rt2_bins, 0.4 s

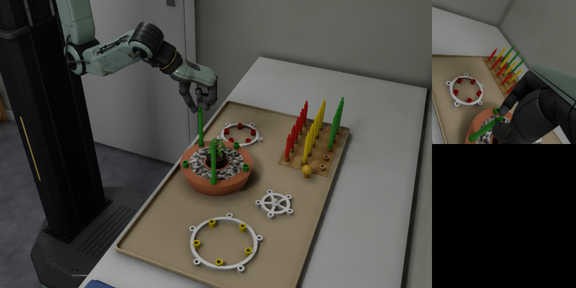R 478 25 198, 4 4 -100, 75 66 6, 6, tips 19 37 148, 21 72 150, 8 53 83, -14 49 74. Base. Camera 1055 -924 907, -39 70 -60, 87 49 0

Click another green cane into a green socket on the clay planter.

0 128 151 154 128 129 125 239 128 129 128 128 128 128 128 127 131 128 128 130 128 128 128
